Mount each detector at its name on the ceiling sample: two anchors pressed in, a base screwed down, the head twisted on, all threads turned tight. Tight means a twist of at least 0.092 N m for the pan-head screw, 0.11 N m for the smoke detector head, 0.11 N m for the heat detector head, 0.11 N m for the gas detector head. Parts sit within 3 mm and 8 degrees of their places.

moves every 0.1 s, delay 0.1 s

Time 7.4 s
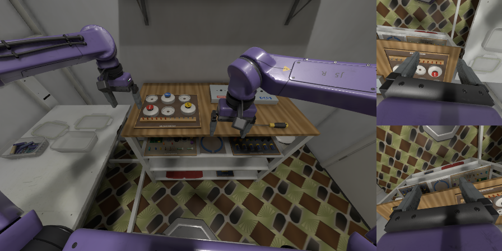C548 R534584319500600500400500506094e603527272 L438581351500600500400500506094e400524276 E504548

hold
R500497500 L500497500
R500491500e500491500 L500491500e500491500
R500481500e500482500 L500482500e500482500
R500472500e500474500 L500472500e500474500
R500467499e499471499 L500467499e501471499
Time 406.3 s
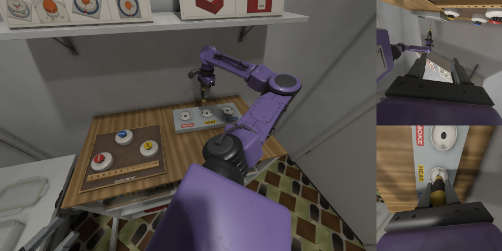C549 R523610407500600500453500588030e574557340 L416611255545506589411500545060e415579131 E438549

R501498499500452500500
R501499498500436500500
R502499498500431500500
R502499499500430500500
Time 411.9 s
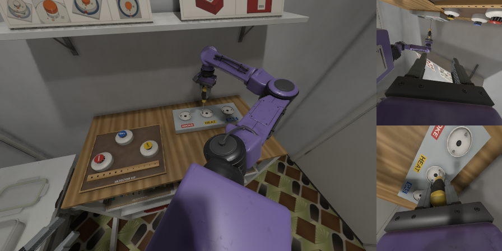C549 R523611406500600500421500561030e575561340 L416611255545506589411500545060e415579131 E438549

R499500501
R500498501499511500500
R500498499500476500500
R501498499500451500500
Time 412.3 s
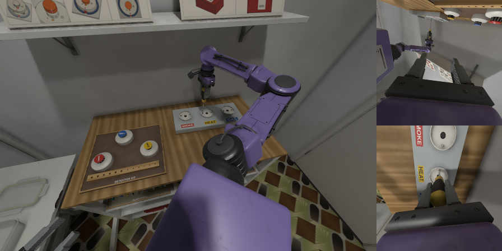C549 R523610407500600500451500587030e574558340 L416611255545506589411501545060e415579130 E438549

R502498498500435500500
R502499498500430500500
R502499499500428500500
R502500500500428500500
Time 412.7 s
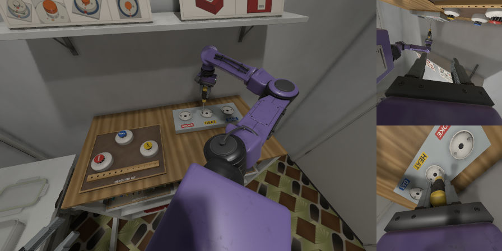C549 R524610406500600500406500534030e575562340 L416611255545506589411500545060e415579131 E438549

R502500500500429500500
R503500501500429500500
R502500501500429500500
R502500501500428499500
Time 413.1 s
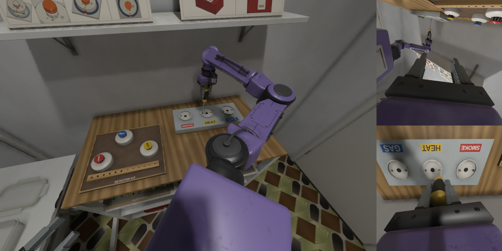C549 R525610406499600500411499454030e575566340 L416611255545506589411500545060e415579131 E438549

R501500501500428499500
R501499502500428500500e498515503
R500499502500428500500
R500500502500429500500
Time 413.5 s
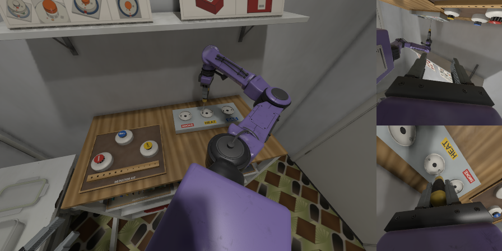C549 R525610407500600500474500403030e575570341 L416611255545506589411501545060e415579131 E438549

R500500502501429500500
R499500502500432500500
R499501501500451500500
R499503500500477500500
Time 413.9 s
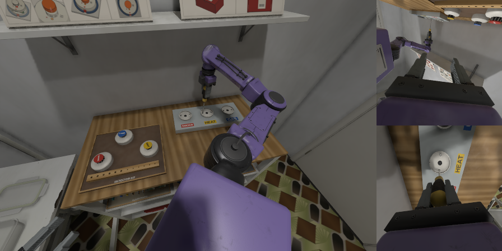C549 R525610408500600500552500415030e574574342 L416611255545506589411500545060e415579130 E438549

R500503499500514500500
R501502498500542500500
R501502498500561500500
R501502498499564501500
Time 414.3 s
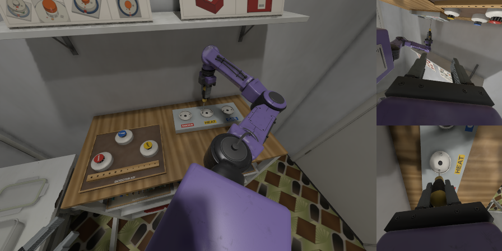C549 R525610408500600501539501408030e574574342 L416611255545506589411500545060e415579131 E438549

R501502499499547500500
R500502500499526500500
hold
hold
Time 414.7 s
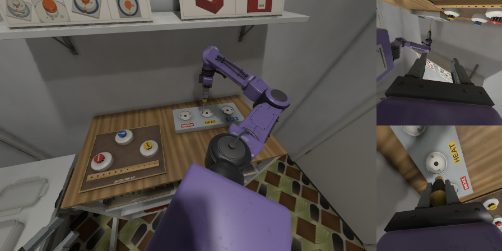C549 R525610407500600500489500401030e575572341 L416611255545506589411500545060e415579131 E438549

hold
R500502499500519500500
R500502499500538500500
R500502498500554501500
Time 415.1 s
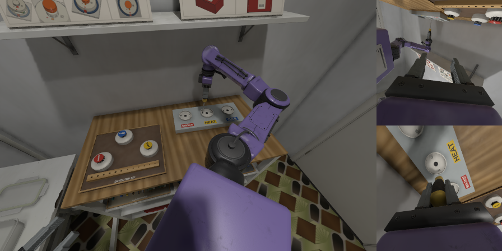C549 R525610407500600501479501402030e575571342 L416611255545506589411500545060e415579131 E438549

R500502498499559501500
R499502499499560501500
R498502499499560500500
R498502499499560500500
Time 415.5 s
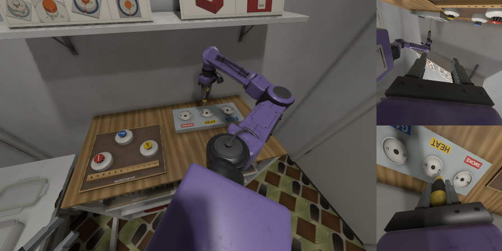C549 R525610407500600501423500436030e575568340 L416611255545506589411500545060e415579131 E438549

R498502499499560500500e500492499
R498502500499561500500
R498502500499557500500
R499502500499541500500
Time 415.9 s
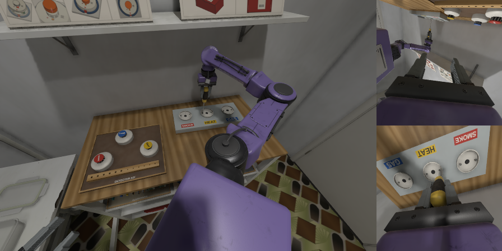C549 R524610406500600500400500500030e575565340 L416611255545506589411500545060e415579131 E438549

R499502500500522500500
hold
hold
hold
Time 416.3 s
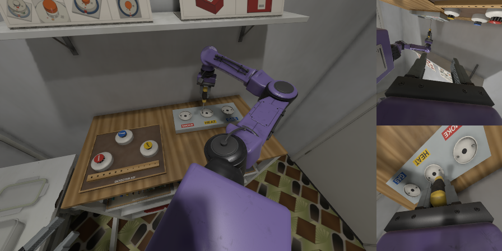C549 R524610406500600501404500527030e575563340 L416611255545506589411500545060e415579131 E438549

R500502500499515501500
R500502500499526501500
R500502500499526501500
hold
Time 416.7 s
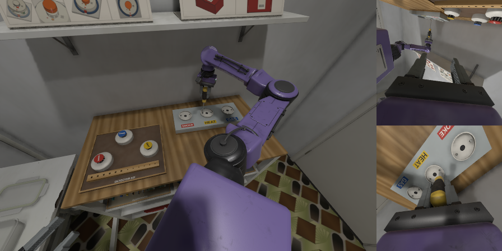C549 R524610406500600501409500542030e575563340 L416611255545506589411500545060e415579131 E438549

hold
hold
hold
R500501500499509500500
R499501501499515500500
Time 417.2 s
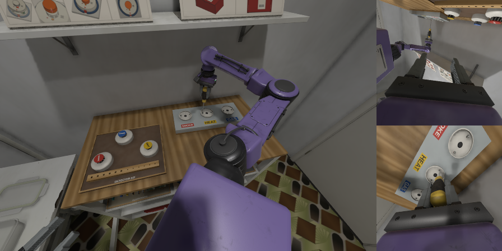C549 R524610406500600501412499548030e575562340 L416611255545506589411500545060e415579131 E438549

R499501501499515500500
hold
R500501500500506500500
hold
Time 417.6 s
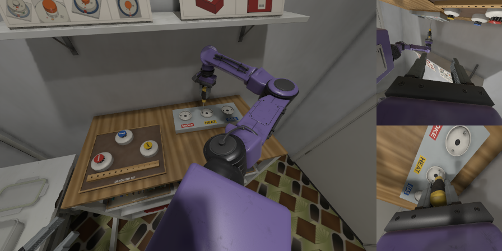C549 R523610406500600500419500558030e575561340 L416611255545506589411500545060e415579131 E438549

hold
hold
R501501500500496500500
R501498500500490500500
R501492500500489500500
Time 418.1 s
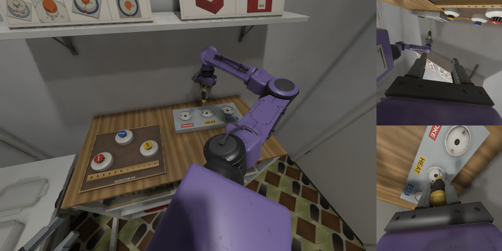C549 R523610406500600500419500559030e575561340 L416611255545506589411500545060e415579131 E438549

R501485500500491499500
R506486501500490500500
R512491501500486500500
R518497502500482500500
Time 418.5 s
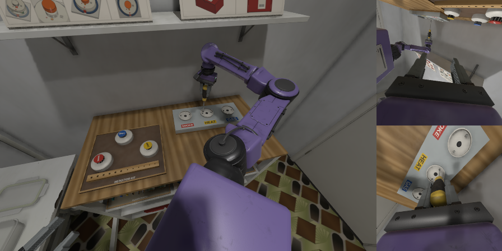C549 R524607406500600500413500549030e575561340 L416611255545506589411500545060e415579130 E438549

R520499503500480500500
R520500504500479500500
R520500504500479500500
R519500503500479500500
